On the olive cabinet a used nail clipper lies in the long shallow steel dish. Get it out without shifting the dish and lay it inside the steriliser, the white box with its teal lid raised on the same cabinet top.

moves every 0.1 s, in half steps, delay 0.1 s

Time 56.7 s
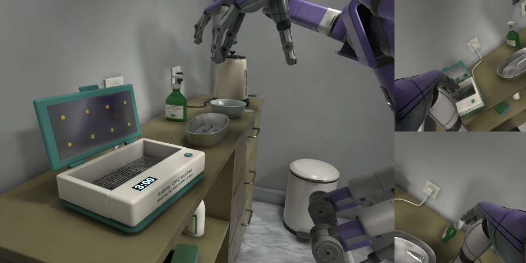C517 R515495474500600500405500532096t515488623i521606624m504606625r487607622e574462531 L526502371500600500595500468096t515512623i521394624m504394625r487393622e584504320

hold
Lm500502500
Li498500500m500519499r500511501
Li496500500m500544485r500542494
Li495500500m502554462r502563467
Lm502539457r503549448
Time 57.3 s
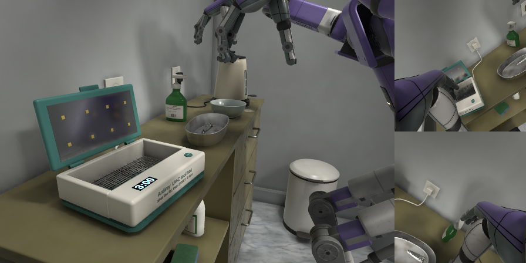C517 R515495474500600500405500532096t515488623i521606624m504606625r487607622e574462531 L526502371500600500595500468080t515512623i517394624m504440608r488440612e584504320

Li498500500m502516471r502521457
Lr501502478
Lm500501494r500499492
Li500501500m500500495
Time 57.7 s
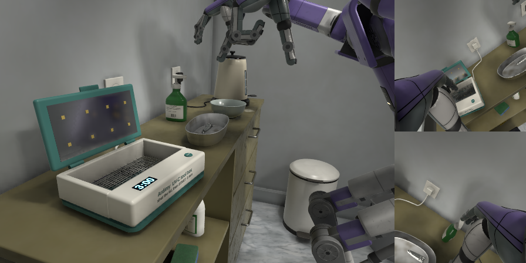C517 R515495474500600500405500532096t515488623i521606624m504606625r487607622e574462531 L526502371500600500595500468072t515512623i515395624m506456578r490460567e584504320

L497504514500502500500t500494502i500506502r500500499
L493512536500506500500t500489501i500511501
L488520561500514500500t500489501i500508501
L483526583500520500500t500490500i500504500
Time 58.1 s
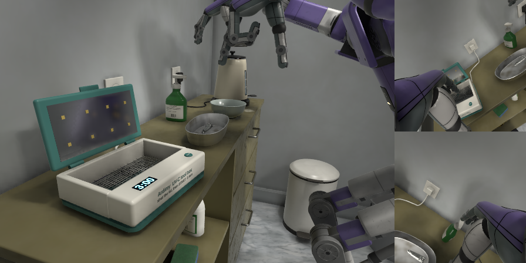C517 R515495474500600500405500532096t515488623i521606624m504606625r487607622e574462531 L525505378500600500593500462056t515502625i515405626m506456574r490460566e582501320

L480530595500526500500t500496500i500504500
L480532601502532500500t500496500i500505500
L480532599502534500500t501481500i501521500m500500498r500500498
L480532595502536502500t500499500i500501500m501500500r500501500
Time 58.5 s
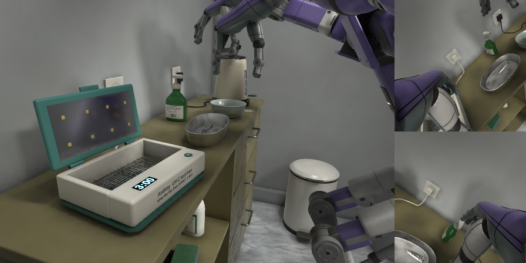C517 R515495474500600500405500532096t515488623i521606624m504606625r487607622e574462531 L521512399501600499582498443042t516492625i516414626m506456574r490460566e572486322

L480534597502536502500m500500501r500500501
L480534595502536500500i499491499m500500501r500500501
L480538595504536500500e432442555
L480542595504536502500e430456561
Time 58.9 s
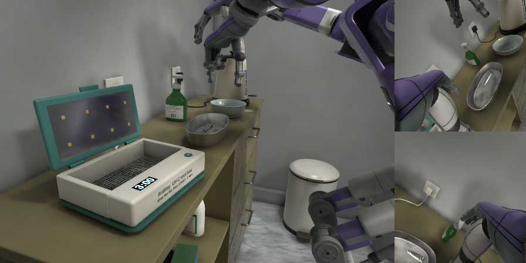C517 R515495474500600500405500532096t515488623i521606624m504606625r487607622e574462531 L517520421501600499563498423048t515496625i515410625m506456574r490460566e558470332

L480544595502534502500e427464573
L480546593502532502500
L480554593502528500500
L482558587502522500500
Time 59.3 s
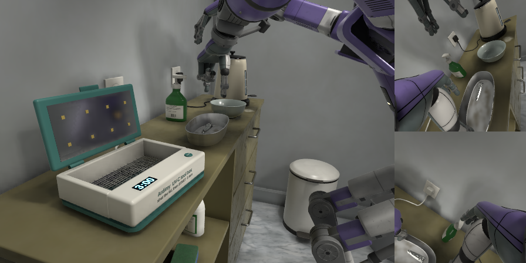C517 R515495474500600500405500532096t515488623i521606624m504606625r487607622e574462531 L513529438501600499545499411048t515496625i515410625m506456574r490460566e546464345

L483562579502516502500
L485564565
L490562546
L495548524
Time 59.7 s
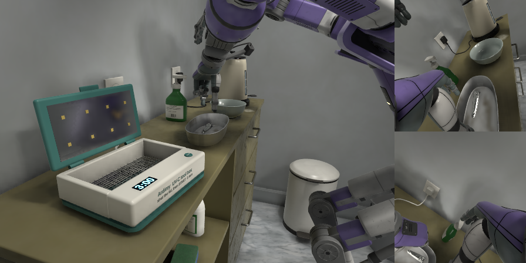C517 R515495474500600500405500532096t515488623i521606624m504606625r487607622e574462531 L510543454501600499537499407048t515496625i515410625m506456574r490460566e534465363

L496530510
L498512504
hold
L500500500
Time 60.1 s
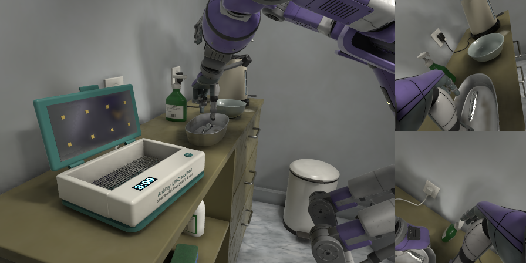C517 R515495474500600500405500532096t515488623i521606624m504606625r487607622e574462531 L509548456500600499537499407048t515496625i515410625m506456574r490460566e531468368

hold
L500510500
L500526500500498500500
L498538500e492528502
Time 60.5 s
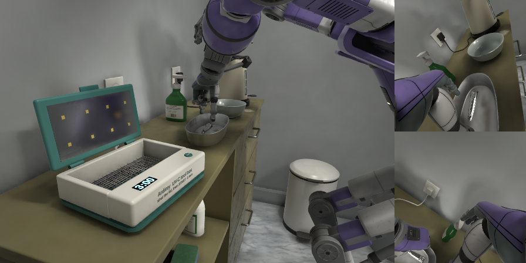C517 R515495474500600500405500532096t515488623i521606624m504606625r487607622e574462531 L510551456500600500537499407048t515496625i515410625m506456574r490460566e530469368

L498542500
L500540500
L502530500
L502518504
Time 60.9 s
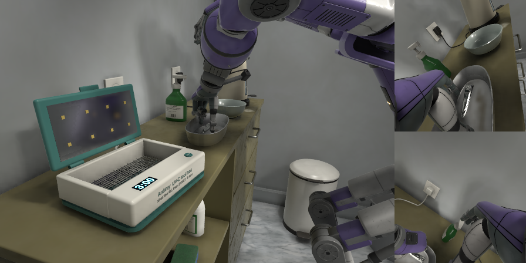C517 R515495474500600500405500532096t515488623i521606624m504606625r487607622e574462531 L510558456500600499538499407048t515496625i515410625m506456574r490460566e529474369

L506506510
L511500514502502500500
L515498513502506500500
L514500507500508500500
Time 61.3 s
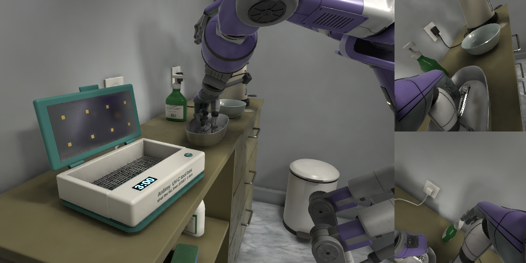C517 R515495474500600500405500532096t515488623i521606624m504606625r487607622e574462531 L512560459500600500536500407048t515496625i515410625m506456574r490460566e528476371

L512500502500510500500
L512500494500512500500
L512500488500516500500e504500490
L511500482500518500500e507504476
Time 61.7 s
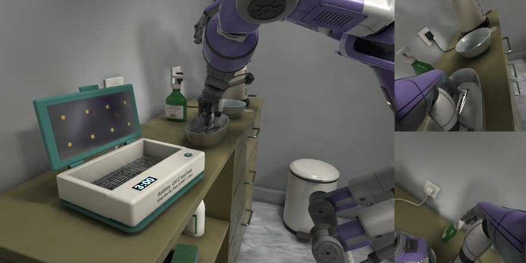C517 R515495474500600500405500532096t515488623i521606624m504606625r487607622e574462531 L514560458500600500528500404048t515496625i515410625m506456574r490460566e528474371

L509500476500518500500e507502478
L505500482500514500500e505504486
L502500492e502500494
hold
